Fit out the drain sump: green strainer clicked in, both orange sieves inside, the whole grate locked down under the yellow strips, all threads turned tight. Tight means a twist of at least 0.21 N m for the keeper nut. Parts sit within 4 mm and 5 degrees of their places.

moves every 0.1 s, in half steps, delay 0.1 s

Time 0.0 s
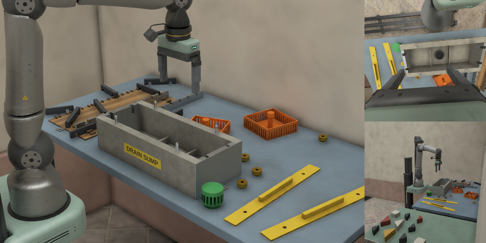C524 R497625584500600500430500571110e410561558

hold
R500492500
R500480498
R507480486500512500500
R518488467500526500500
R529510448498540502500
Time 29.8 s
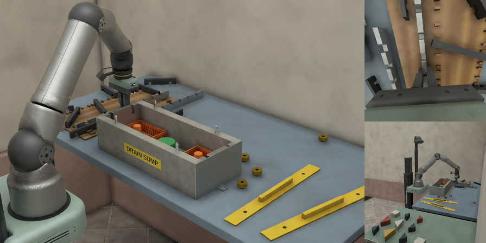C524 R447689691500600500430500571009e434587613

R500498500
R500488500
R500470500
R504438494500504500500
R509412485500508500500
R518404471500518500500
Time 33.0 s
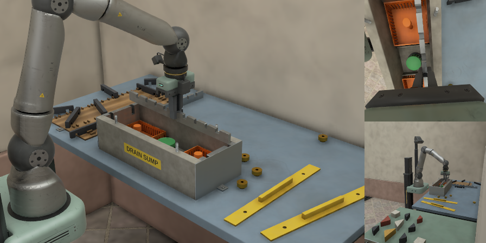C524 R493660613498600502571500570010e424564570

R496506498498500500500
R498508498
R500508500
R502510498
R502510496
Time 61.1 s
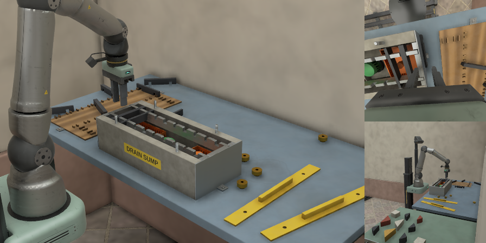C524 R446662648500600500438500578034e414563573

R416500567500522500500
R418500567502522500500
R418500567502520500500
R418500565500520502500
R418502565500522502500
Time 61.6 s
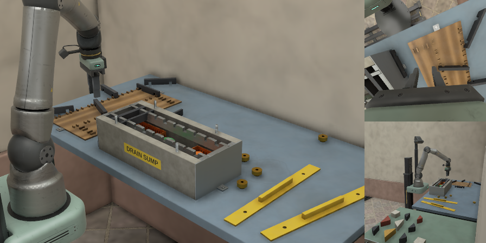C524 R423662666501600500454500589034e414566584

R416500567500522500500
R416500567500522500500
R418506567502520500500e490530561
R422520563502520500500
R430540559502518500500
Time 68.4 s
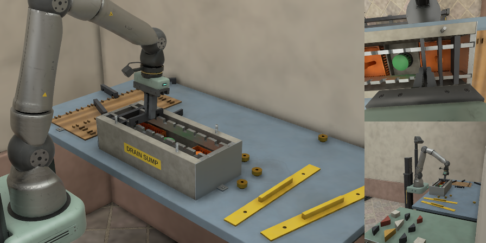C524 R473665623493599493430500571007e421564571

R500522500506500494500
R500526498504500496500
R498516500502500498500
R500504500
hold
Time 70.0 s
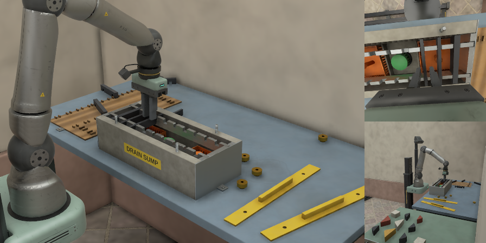C524 R473664623496600497431500572021e418563569

R452498571500554498500
R443502584500564498500
R440500590502570498500
R438500594502572498500
R440500592502572500500
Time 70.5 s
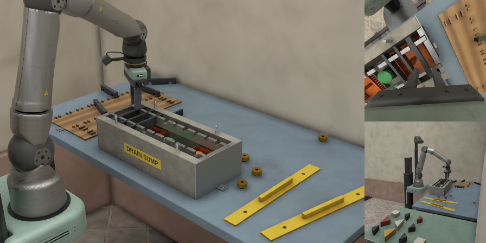C524 R460662642497600499474500597033e418564574

R438502592500572500500e511514545
R438500592500574498500
R440500592500574498500
R438500592500572498500
R438502592500572498500
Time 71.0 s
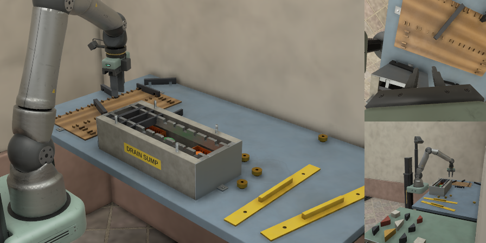C524 R443662668499600500542501591033e419568588

R441512588500570498500
R443530584500566500500
R454552569500554500500
R469570546500538498500
R484566525502522500500
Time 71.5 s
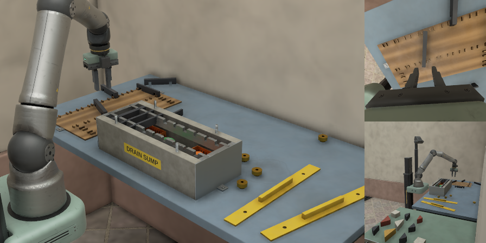C524 R428668691500600499587501550033e416577608

R493544510
R500522500
hold
hold
hold
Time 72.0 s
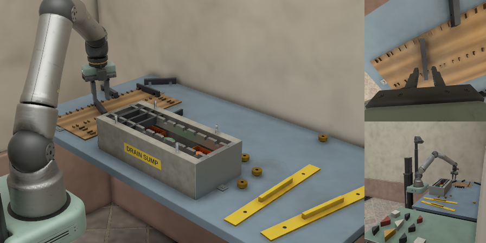C524 R426679694500600500591500541033e415581613

hold
R498508500
R496518500500500498500
R496532500
R498542498
R500540498
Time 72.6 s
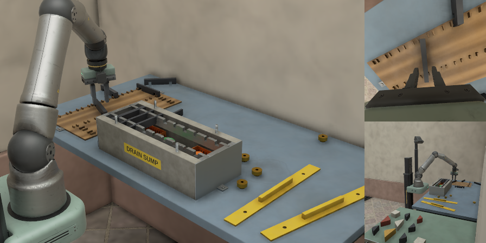C524 R425683694500600500591500542033e415582615

R500528500
R500514500
R500506500500500500466
R500500500
hold
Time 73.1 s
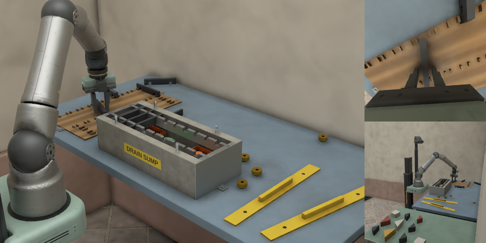C524 R425689694500600500591500542025e415584617

hold
R500498500
R500486500
R502470498
R509440489500494500500e508476467
R519414477500486500500
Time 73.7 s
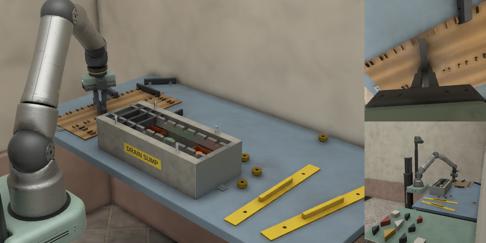C524 R425686694501600500591500542014e415583616

R532406460502476502500
R537414448502468502500
R546420439500466502500
R548426437500464502500
R552438431500458502500
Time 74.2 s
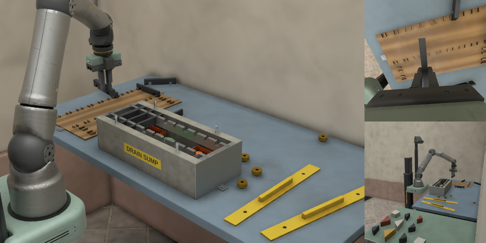C524 R434664682500600501579500562014e417572599

R557452424500454500500
R561472418500452500500
R563488416500450502500
R565496416500450502500
R565500414500450502500
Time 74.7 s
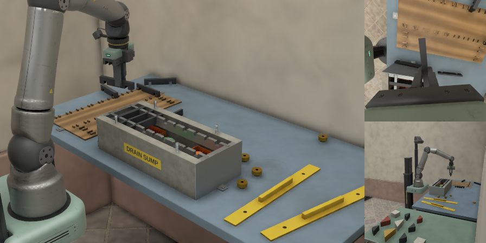C524 R449653661498600501545500589014e417565581

R565500414500448502500
R567498414500448502500
R565498414500448502500
R565498412498448502500
R565498414498448502500
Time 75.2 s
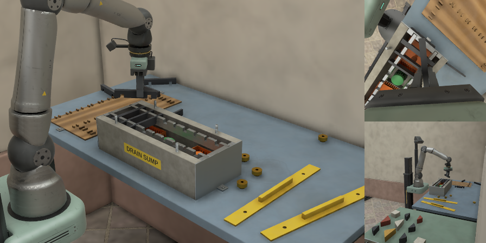C524 R467653637496600501498499600014e416563571

R565498414498450502500
R565498414498450502500
R567500414498448500500
R563500418498450500500
R555502424498456502500
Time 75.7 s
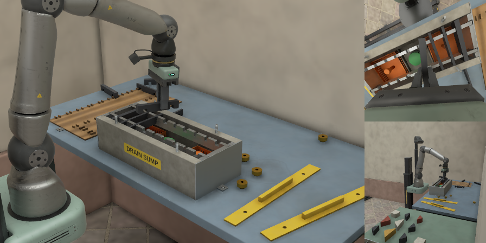C524 R485653613495600497451500587014e419563566

R542518443500466502500
R526534466500480500500
R511534485498490500500
R502524496
R500512500
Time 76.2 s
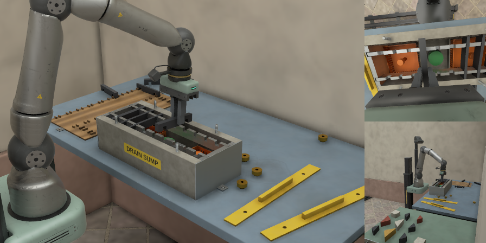C524 R495659600495600495430500571014e424564566

hold
hold
hold
R500502504
R502508504
R502510502
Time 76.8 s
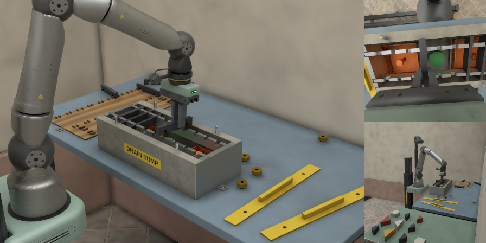C524 R495661600495600495430500571014e425564567

R500508502
R502508504502500498500
R504510504
R502512500504500496500
R500514500506500494500
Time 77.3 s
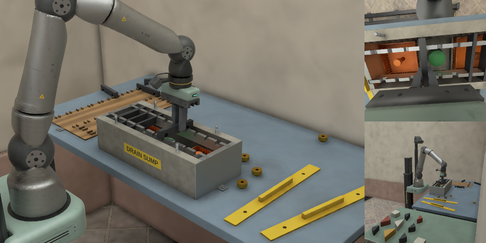C524 R496664601496600496430500571014e426564568

R498520500506500494500
R498526500504500496500
R500516500
R500504500
R500500500
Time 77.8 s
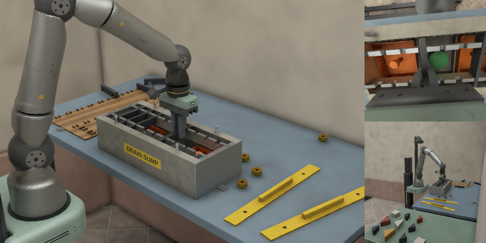C524 R496670601500600500429500571014e426564567

hold
R500502500500502500514
hold
R500500500500500500500
hold
R500498500
R500488500
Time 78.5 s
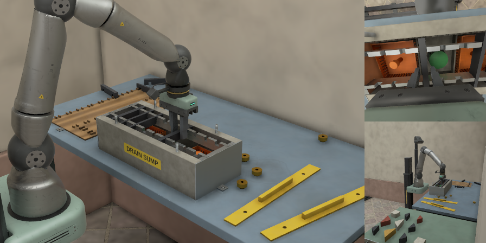C524 R496670601500600500430500571028e426564567

R500472500
R498458506
R497452518500500500506
R495464546500498500500
R495486572
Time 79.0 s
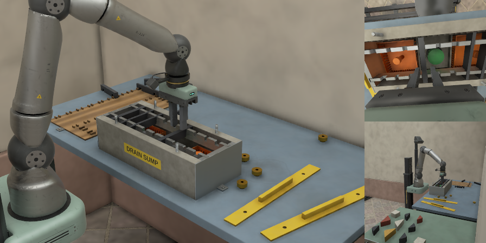C524 R495661602500600500430500571034e422563566

R494498593500498500500
R492500601500498500500
R491500605500496500500
R493500605
R491500603502498500500
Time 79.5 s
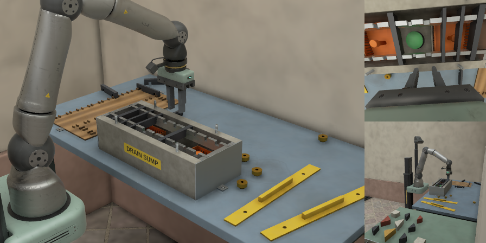C524 R494659627500600499428501569034e428566575

R491502603502498500500
R491500603500496500500
R493502605
R493510603502498500500
R492522599502498500500
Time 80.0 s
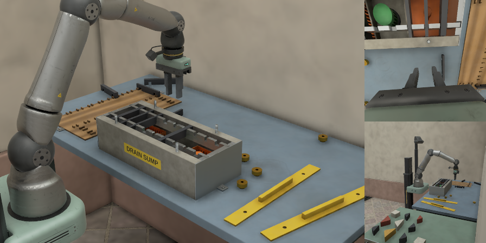C524 R491659656500600499426501568034e436574589

R494544589
R493564577500498500500
R495574552
R498572532502498500500
R499550514
